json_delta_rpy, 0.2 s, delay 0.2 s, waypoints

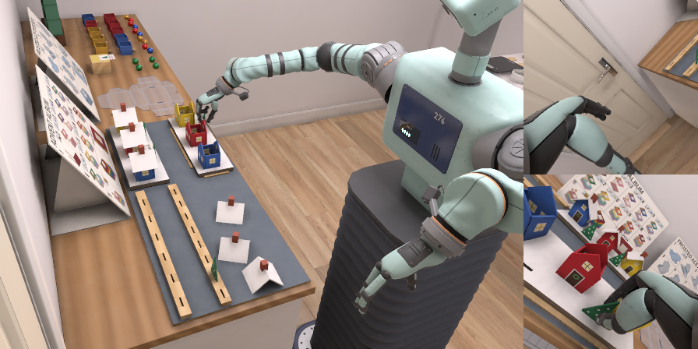R 379 -619 61, 11 -2 -99, 99 -13 12, 4, tips 12 27 105, 13 52 106, 6 36 57. L 405 315 285, 0 0 -100, -100 0 0, 81, tips 13 10 103, 18 -89 104, 3 -90 105. Base. Camera 813 634 849, -37 -70 -60, -91 41 8

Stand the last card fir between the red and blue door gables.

{"right": {"position": {"x": 0.2, "y": 0.3, "z": 2.5}, "grip": 0.07, "thumb": {"thumb_x": 0.1, "thumb_y": 0.2, "thumb_z": 0.0}, "index": {"index_x": -0.1, "index_y": 0.9, "index_z": 0.0}, "middle": {"middle_x": -0.5, "middle_y": 0.7, "middle_z": 4.4}}, "left": {"rotation": {"roll": 0.0, "pitch": -0.1, "yaw": 0.0}}, "base": {"forward": 0.5, "left": 0.0, "turn_left": 0.0}}
